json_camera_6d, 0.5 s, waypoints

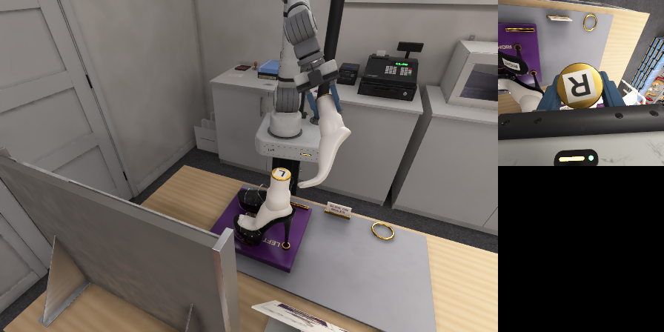R 217 -154 721, 38 89 25, 88 -26 -40, 48. Base. Camera 702, -2 -81 -59
{"arm": {"position": [0.217, -0.154, 0.721], "rotation": [0.286, -0.374, 0.882, 0.879, -0.264, -0.396], "gripper": 0.048}, "base": [0.000, 0.000, 0.000]}

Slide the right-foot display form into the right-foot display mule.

{"arm": {"position": [0.136, -0.184, 0.704], "rotation": [0.336, -0.648, 0.684, 0.799, -0.188, -0.571], "gripper": 0.038}, "base": [0.000, 0.000, 0.000]}
